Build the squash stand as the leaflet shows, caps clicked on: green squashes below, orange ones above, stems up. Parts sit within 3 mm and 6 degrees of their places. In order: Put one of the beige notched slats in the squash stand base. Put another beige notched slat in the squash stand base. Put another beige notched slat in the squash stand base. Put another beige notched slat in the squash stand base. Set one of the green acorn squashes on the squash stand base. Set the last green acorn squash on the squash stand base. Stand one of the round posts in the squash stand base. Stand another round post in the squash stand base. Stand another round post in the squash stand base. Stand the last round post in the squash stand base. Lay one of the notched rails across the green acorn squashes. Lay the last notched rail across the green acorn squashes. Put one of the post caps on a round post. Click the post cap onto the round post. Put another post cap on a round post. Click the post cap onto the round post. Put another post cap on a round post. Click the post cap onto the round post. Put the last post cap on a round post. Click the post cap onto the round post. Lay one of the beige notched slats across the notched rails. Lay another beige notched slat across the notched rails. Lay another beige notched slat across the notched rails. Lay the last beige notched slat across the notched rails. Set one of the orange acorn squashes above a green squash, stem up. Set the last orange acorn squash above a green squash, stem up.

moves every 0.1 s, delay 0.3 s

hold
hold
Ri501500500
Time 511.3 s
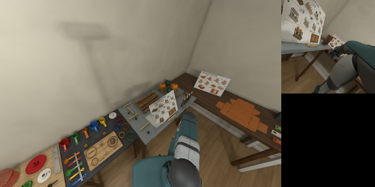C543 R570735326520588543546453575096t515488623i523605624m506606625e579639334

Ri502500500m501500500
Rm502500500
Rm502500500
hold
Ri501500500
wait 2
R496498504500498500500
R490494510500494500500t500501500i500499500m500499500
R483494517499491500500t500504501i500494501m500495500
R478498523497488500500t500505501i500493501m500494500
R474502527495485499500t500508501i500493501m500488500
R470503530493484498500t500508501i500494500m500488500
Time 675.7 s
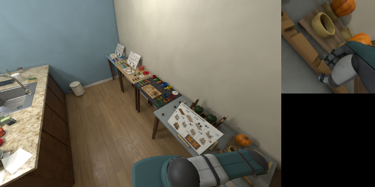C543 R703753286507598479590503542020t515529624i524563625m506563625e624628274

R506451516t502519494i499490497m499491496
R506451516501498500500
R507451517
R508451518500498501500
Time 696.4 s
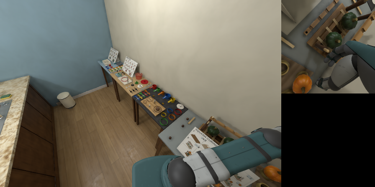C543 R714683295553572455471565570044t515518624i524576626m506576625e618592281

R500500498
R499500499
hold
hold
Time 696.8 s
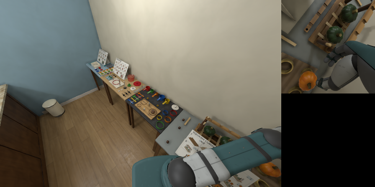C544 R714684293553572455471565570044t515518624i524576626m506576625e618592279

R500500502
hold
hold
R492496503500499500500
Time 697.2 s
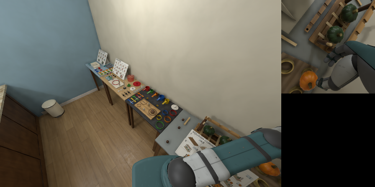C543 R714684294553572455471565570044t515518624i524576626m506576625e618592280

R485494509
R484495510501503501500
R488499508502509502500i500499500
R493501506503514504500
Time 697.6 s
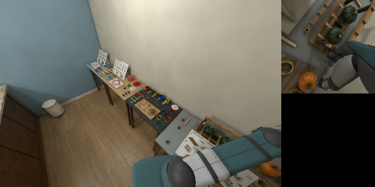C543 R712683295553572455471565570044t515518624i524576626m506576625e617591281

R494501506503517504500
R493501506503518504500
R493501505503518504500t500501500i500499500
R494502505503518504500m500499500
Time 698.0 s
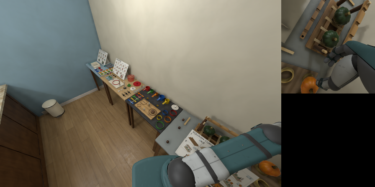C543 R707682298544575451479562576043t515518624i524575626m506576625e616587282

R494502505503519504500m500499500
R494502505503519504500m500499500
R494502505502518504500
R494502505502518504500m500499500
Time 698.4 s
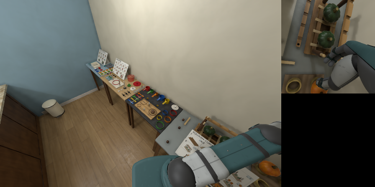C543 R704683300525580445497557582042t515518624i524575625m506576625e617590283

R494502505502519503500
R494503504502519503500
R494503504502518503500t500501500i500499500
R494503504501518504500
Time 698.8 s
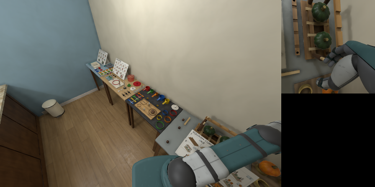C543 R701684302505582444517555582041t515519624i524575625m506575625e617593284

R494503504501519504500
R494503504501519503500
R494504504501518503500t500501500i500499500
R494503503501518503500i501500500m500499500
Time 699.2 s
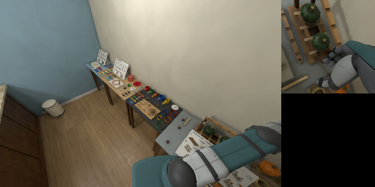C543 R698685304485583447536555576040t515519624i524574625m506574625e618595285

R494503503500519503500i500499500m500500501
R494504503500519503500i500501500m500499500
R494504503500519503500i499500500
R494504503500519503500
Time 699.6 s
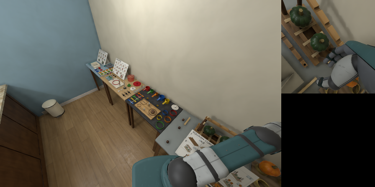C543 R695687306470583453551556566039t515520624i524573625m506574625e619597285

R494504503500519503500t500501500i500499500
R493504503500519503500
R493504503499518503500
R493504502499518502500m500499500
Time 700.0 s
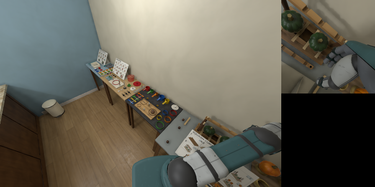C543 R691688308453581465566559547039t515520624i523573625m506573625e619599285

R494505502499519502500m501500500
R494505502499519502500m500499500
R493505503498519503500
R493505503498518503500
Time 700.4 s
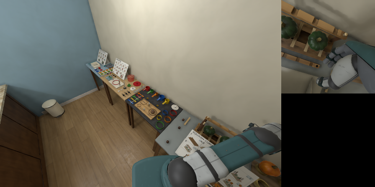C543 R688690309442579479574561527037t515521624i524573625m506573625e619599285

R493505503498518502500t500501500i500499500
R492505502498519502500t500505499i500497499m500498499
R493505502498519502500t499500500i500499500m500501500
R493506502498519502500t499500500m500500501
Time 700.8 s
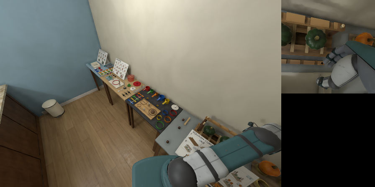C543 R685692311435576494576565505037t515521624i524573625m506572625e619599285

R493506503497518502500t500499500
R492505503497518502500t500504500i500498500m500498500
R492505503497519502500t500501500i500499500m500499499
R492505502497519502500
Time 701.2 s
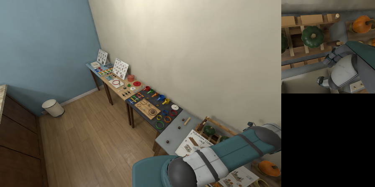C543 R682695313434574510572567481035t515522624i524571625m506572625e618598285

R492506502496518502500
R492507503496518502500
R492507503496518502500
R492507503496518502500m500499500
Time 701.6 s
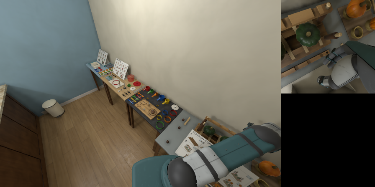C543 R679697314436573525562568460032t515524624i524570625m506571625e618596286

R492506503496518502500m500501500
R491507503495519502500t500504500i500498500m500499500
R492507503495519501500t500499500i500499500m500501500
R492508503495518501500t500499500i500501500m500499500
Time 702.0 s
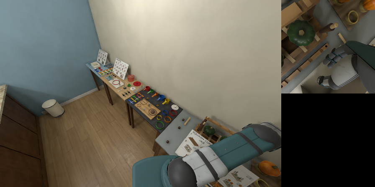C543 R676700316443573537546566441032t515523624i524570625m506571625e618596287

R491508504495518501500t500498500i500501500
R491508504494518501500
R492508504494518501500
R492509504494518501500
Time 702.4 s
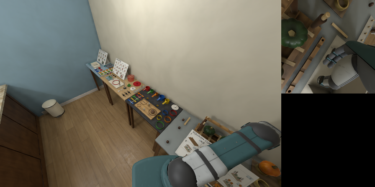C543 R673703318453575546527562426032t515523624i524570625m506571625e617595288

R491510503494517501500
R491510503494517501500
R492510504493518501500
R492510505493518501500
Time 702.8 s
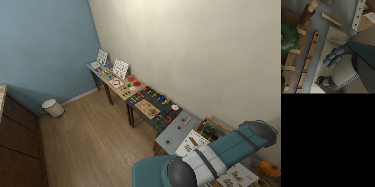C543 R670707320465579551505555417032t515523624i524570625m506570625e616596290

R493511504493517500500
R493512504493517500500
R492512504492517500500
R492513504492517500500
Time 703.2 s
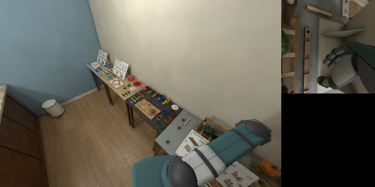C543 R667712321477584550482547413032t515523624i524570625m506570625e616598293

R493514504492517500500
R493515504491517500500
R494516504491517499500
R493518504491517499500
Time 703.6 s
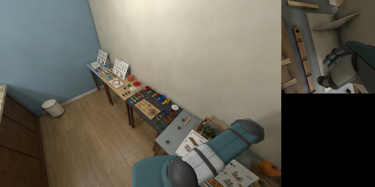C543 R664717322489589544460537416032t515523624i524570625m506570625e616602296

R494519504491516499500
R495520504492516499500
R495523503492514498500
R496530502495510499500
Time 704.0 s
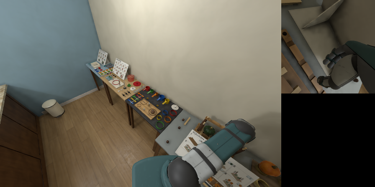C543 R662725324500594534440527425032t515523624i524570625m506570625e615609299

R497535501
R498534501499501500500
R499528501
R499516500
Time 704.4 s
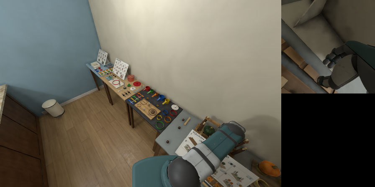C543 R660736325506597524428521434032t515523624i524570625m506570625e615620302

R500505500
hold
hold
R500509500
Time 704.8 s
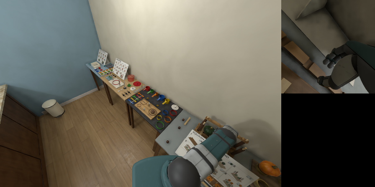C543 R660746325506597523427520434032t515523624i524570625m506570625e614633301

R500517500
R499521500
R500519500
R500512500
R500504500
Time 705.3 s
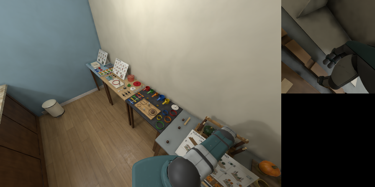C543 R660749325506597523428520434032t515523624i524570625m506570625e613637301

R500501500501500499500
R500501500t500504500i500495500m500496500
hold
R501501500500500500500t500504500
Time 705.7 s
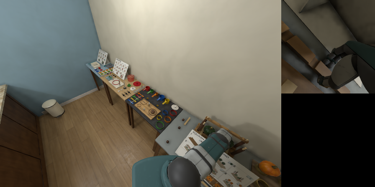C543 R660754325506597523428520434032t515523624i524570625m506570625e611645300

Rt500499500i500495500m500496500
hold
R500500500i500501500m500496501
Rm500496501
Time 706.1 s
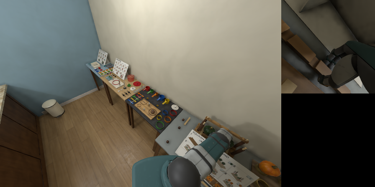C543 R659754325507597524428521434025t515526624i524565625m506567625e612644300

Rm500496500
Rt501504500i500498500m500498499
Rt501512498i499493499m500496498
Rt502520494i499490497m500493496
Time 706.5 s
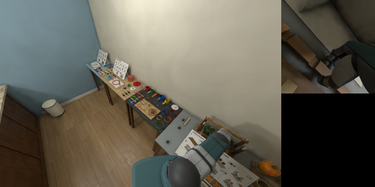C543 R659754325507597524428521434025t515524624i524564625m506563626e611644300

Rt502521494i499491497m499491496
Rt502521494i499490497m499489496
hold
hold
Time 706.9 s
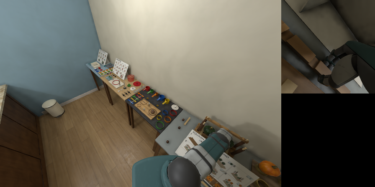C543 R659754325507597524428521434020t515527624i523562625m506562625e611644300

hold
R500494500t502523493i498489497m500488495
R500487500t502524492i498488496m500487494
R499475500503497499500t502524492
R496465500505493498500i498487495
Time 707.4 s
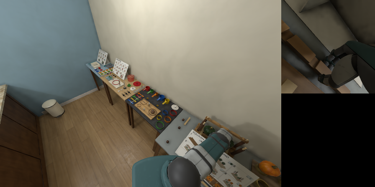C543 R659754325506597524428521434019t515527624i524562625m506561626e612644300

R494458501508489496500
R493458501509486496500
R494458501509484496500
R496459502509483495500
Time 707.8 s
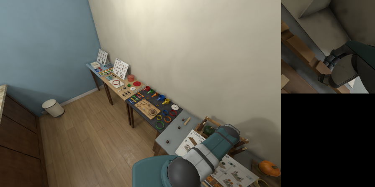C543 R659743325507595529433526431019t515528624i524561625m507561626e614627302

R500459504508483495500
R504460505508483495500
R508461506507483495500
R510462507506483495500
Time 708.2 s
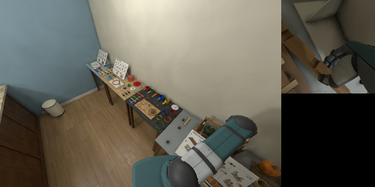C543 R657725327506590543453541422019t515528624i524561625m507561626e613601301

R513464508506483496500
R515465509505482495500
R517468510505482495500
R517471510504482496500
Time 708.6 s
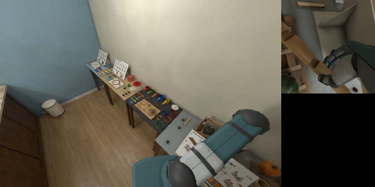C543 R660708330501585553477552418019t515528624i524561625m507561626e609586298

R516475509504482496500
R516477509504481495500
R515479508503481495500
R513482507502482496500
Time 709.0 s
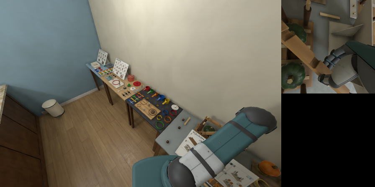C543 R667695334491581558503558419019t515528624i524561625m507561626e606580296

R511485507502482496500
R510487506502481495500
R509488505502481495500
R507490503501481495500
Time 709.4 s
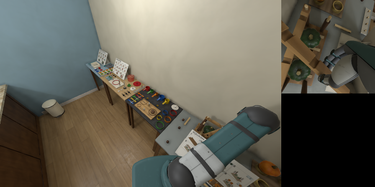C543 R672687338480580557528560425019t515528624i524561625m507561626e606578295

R506492502501481496500
R505493502500482496500t503525492i498488496
R504495501500482495500
R503497501500481495500
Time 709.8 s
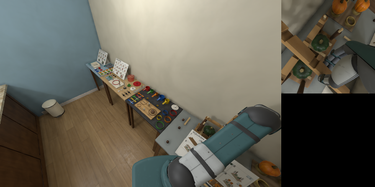C543 R675683339470580551552559438019t515528624i524561625m507561626e606577294

R502498500500481495500
R502499499499482495500
R501499499499482495500
R501500499499481495500
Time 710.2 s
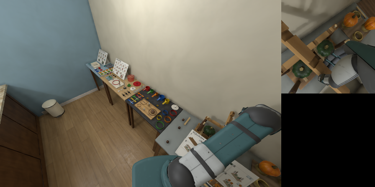C543 R677681339463583542571554455019t515528624i524562625m507561626e606576294

R501501498498481495500
R500502498498482495500
R500502498498482494500
R500502498498482494500
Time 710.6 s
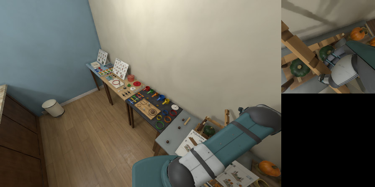C543 R677681338459586529584548476019t515528624i524562625m507561626e605576293

R500502498498482494500
R500503499497482494500
R500504499497482494500
R500504499497482494500
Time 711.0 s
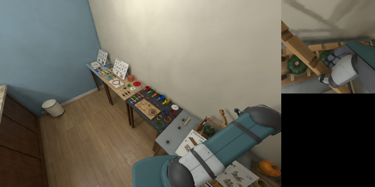C543 R677682337460590515591540498019t515528624i524562625m507561626e605575293

R500504500497482494500
R500505500496482494500
R500506501496482494500
R500506501496482494500
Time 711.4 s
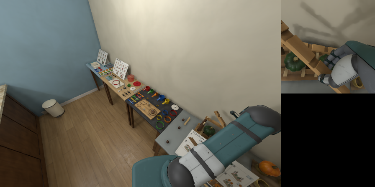C543 R678684336466594501592533522019t515528624i524562625m507561626e605575293

R500506502496483493500
R500507503496483493500
R500508504496483493500
R500509504496483494500t504525491
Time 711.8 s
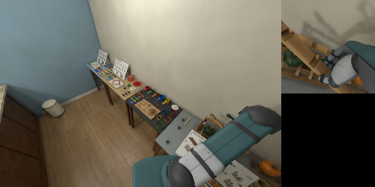C543 R678687335476596488586527544019t515528624i524562625m507561626e605575294

R500511503496486495500
R501511502497490496500
R500506501
R500501501
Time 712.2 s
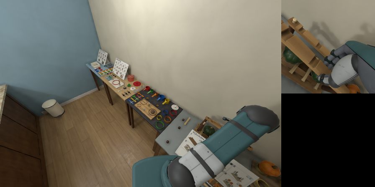C543 R679691337490597477575522562019t516528624i524562625m507561626e605577295

hold
R500500500500500500500
hold
R499500499501499498500
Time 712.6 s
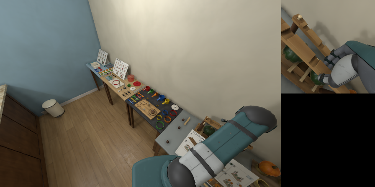C543 R679693337494597475571522567019t517528624i524562626m507561626e605578296

R499499499502499496500
R499499500502499494500
R499499500502499495500
R499500500501499497500
Rt502524492m498487494
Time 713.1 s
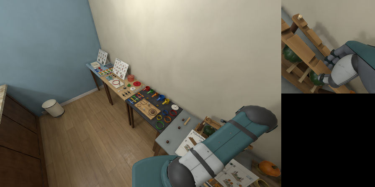C543 R679693337497597476571519568019t517528624i524562626m507561626e605577296

hold
hold
R500504500
R500509500
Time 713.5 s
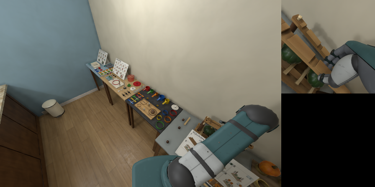C543 R679693337502598478571514569019t517528624i524562626m507561626e604576296

R501509500
R501505500
R499503499
R498503499
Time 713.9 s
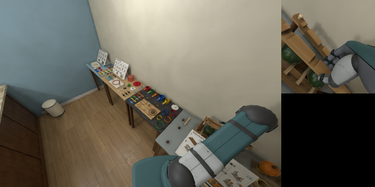C543 R679695337502598478571514569019t516528624i524562626m506561626e605577296

R499503500t501524492i498487495
R501503501
R500503500
R499503499
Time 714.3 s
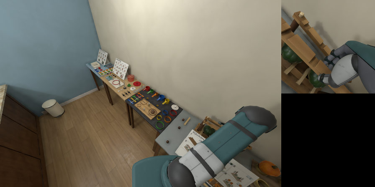C543 R679697337502598478571514569019t516528624i524562626m506561626e606579297

R500503500
R501503501
R500503500
R499503500
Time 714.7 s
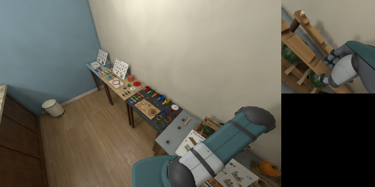C543 R679699337502598478571514569019t516528624i524562625m506561626e606580297

R499503500
R501503500
R501504500
R500503500
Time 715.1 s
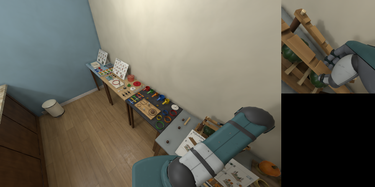C543 R679700337502598478571514569019t516528624i524562625m506561626e606581297

R499502500
R499500500
hold
hold
